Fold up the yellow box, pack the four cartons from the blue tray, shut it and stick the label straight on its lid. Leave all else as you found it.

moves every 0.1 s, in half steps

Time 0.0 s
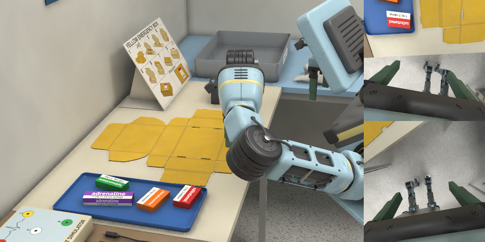C525 R603663640500600500555500584110e646632700 L533668575499600500554500584110e535640503

hold
R500494500e480518503 L500494500e488516508
R501478498e451538504 L503478499e476532523
R500464500e440538500 L500464500e480516522
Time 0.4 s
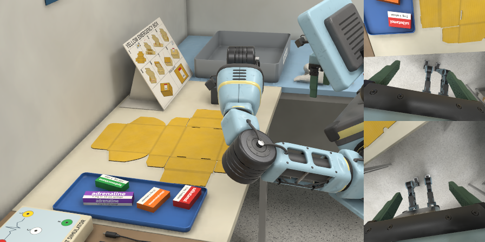C525 R603659640500600500555500584110e641636700 L534664575499600500554500584110e532643505

R500454500e462506493 L498454499e496480511
R500452500502500501500e490474494 L500452500e505460504
R502458501e502462494 L502458501e506460502
R500472500500500500500e506468500 L499472502e503466497
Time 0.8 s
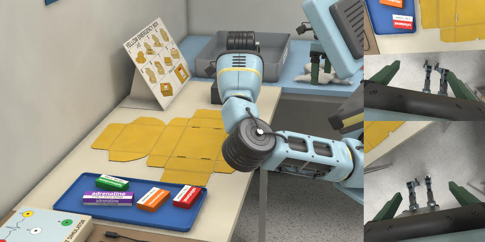C525 R603650640500600501555500584110e637633699 L534655574499600500554501584110e532637507

R497490501498500499500e504484501
hold
hold
hold
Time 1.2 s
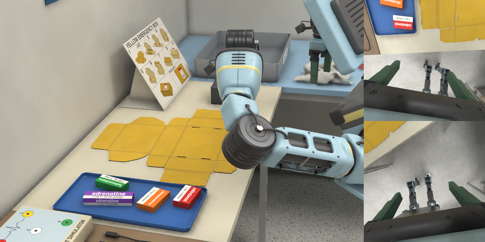C525 R603649640500600500555500584110e637631699 L533655575499600500554501584110e532635507

R500498500
hold
B505497504
B513491512
B522484521
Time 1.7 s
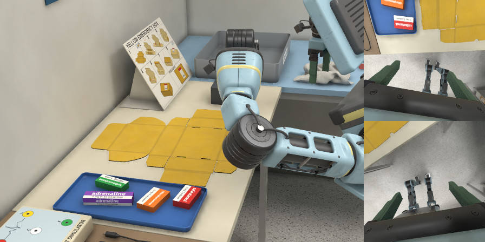C525 R602649641500600500554500584110e634631701 L533654574499600500553500585110e532634507

B530478529
B538474535
B543471540
B546469543
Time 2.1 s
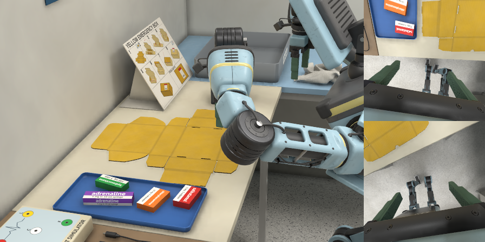C525 R586649653500600500545500590110e613631715 L525654579499600500544501590110e531634512

B548467545
B548468545
B545470543
B541472538
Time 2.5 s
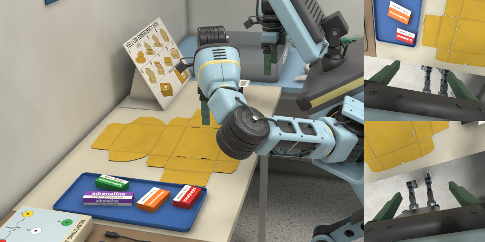C525 R565649665500600500532500595110e583631730 L514654584499600500532501595110e530634518

B535476533
B527481526
B519487519
B510493510
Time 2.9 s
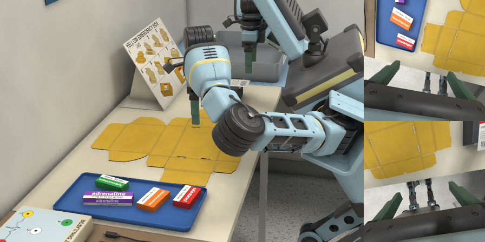C525 R552649671500600500525500597110e564631737 L507654586500600499524501597110e528634521

hold
hold
hold
hold
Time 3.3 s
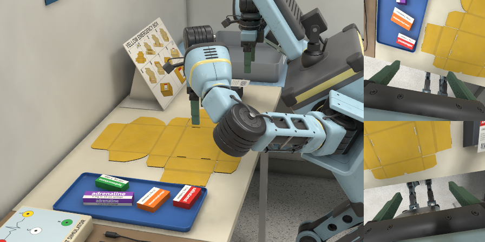C525 R551649671500600500524500597110e563631738 L507654585499600500523501597110e528634521

hold
hold
hold
R495526491499524502494e519482512 L480526533499500493497e490488524
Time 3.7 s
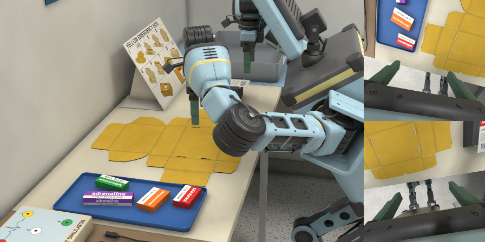C525 R550649671500600500524500597110e563631738 L507654586499600500523501597110e528634521

R489552485499550502487e532468517 L461552566497500486494e477478551
R486562486497560503500e523478513 L451564580496500483500e467490571
R487562484497560503494e507496505 L453562580497500486497e463502578
R488564480497558503500e496506499 L457564582497500486500e462512584
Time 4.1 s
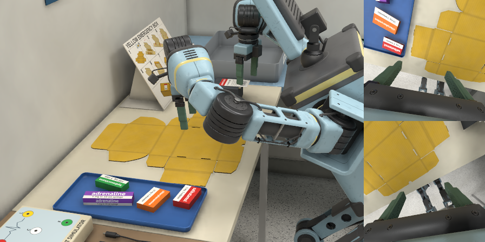C525 R548662668498600499560502580091e567627740 L498666601511599497523501597101e522632535

R489564478497558503493 L463564582497500486497e464520589
R489564478497560503500 L472566588497500486500e467530594
R487564478499560504494 L481566591499500487497e473532595
R489566474499558504500 L492564591499500487500e482530594
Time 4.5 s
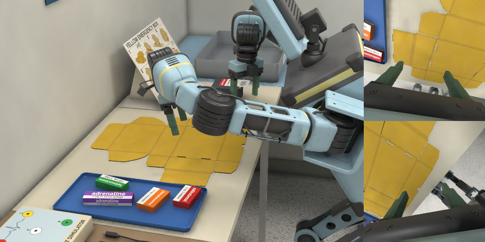C525 R545676663495600500589505546078e565628738 L491680619522597494523500597095e515638555

R490570472497558503493 L498562592499500487500
R490572470497560503500 L506562593499500487500
R489572468497560503494 L512562595498500488495
R490574466499560504500 L514562594498500488500
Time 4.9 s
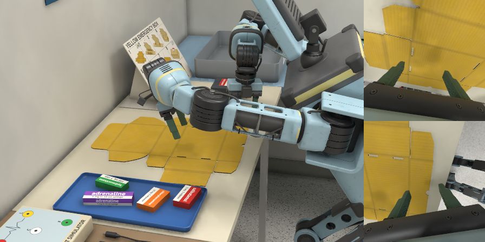C525 R543691656493600501600507503065e559632732 L492694639532595493523500597090e513646577

R491570468499556504500 L513556587498500488500
R495542481497534501500 L509536553
R499514493 L503512519
R501500498499502502500
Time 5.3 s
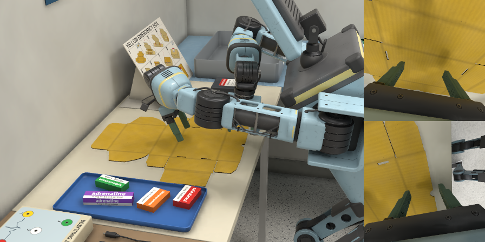C525 R541701652492600502597508477065e554635727 L494702651537593491523500597090e516652592

L501498498500500500500
hold
R497502501 L497504501
R494520500e496504499 L495524502
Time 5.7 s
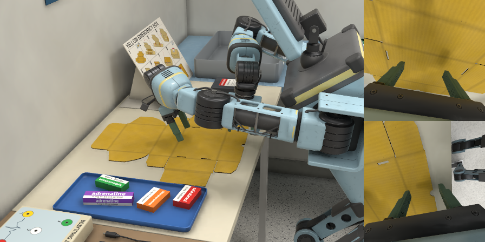C525 R541701652491600502597509477065e554635727 L494702651537593491523500597090e516652592

R491538501501498498500 L492542503
R493540501 L493544501
R494532500 L497534501
R488518502 L500518500
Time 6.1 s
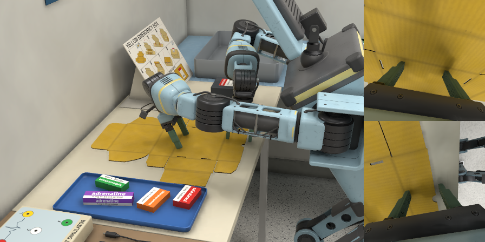C525 R540708652492600502597508478065e552638726 L492709652537593491523500597090e516656594

R483506504 L500518500
R476502506
R476500506
R481490503500500504500
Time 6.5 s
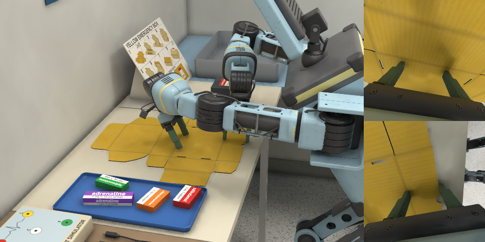C525 R537710653493600502597507478067e552640727 L492709652536593491523501597090e517656594

R484476502501502507500 L504520501
R487464501501502509500
R484456502502500512500
R477450504501500513500e513462499
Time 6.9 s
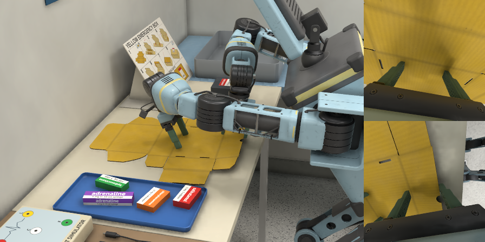C525 R536703653489599503597511478067e553636727 L492709652535593491523501597090e516656594

R474454505501500513500
R501486498501502513500
R535524493502502512500
R538550491503500510500
